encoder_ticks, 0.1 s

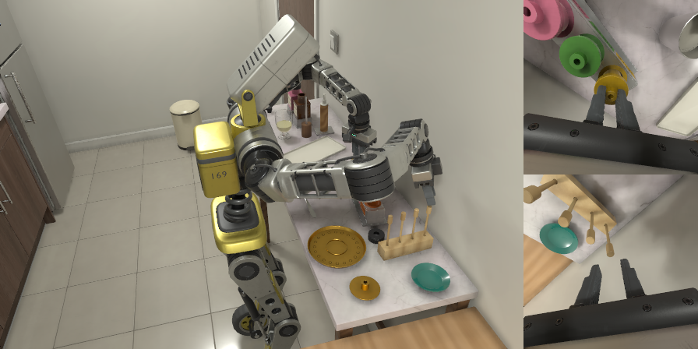R joints 126 47 -122 105 -88 77 -98, 490 -261 186, 30 -16 -94, 48 87 1, 30. L joints 104 27 -104 105 96 -81 107, 420 79 116, 8 4 -100, -50 86 -1, 16. Torso joints 463. Base. Camera -70 -1061 923, 10 81 -58, 98 -18 -8
3477,2588,658,3244,1042,2919,935,30,3236,2357,865,3247,3135,1128,3263,16,463,0,0,2048

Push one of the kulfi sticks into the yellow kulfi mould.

3474,2584,659,3235,1045,2920,929,30,3221,2355,854,3240,3126,1139,3258,0,462,0,0,2048
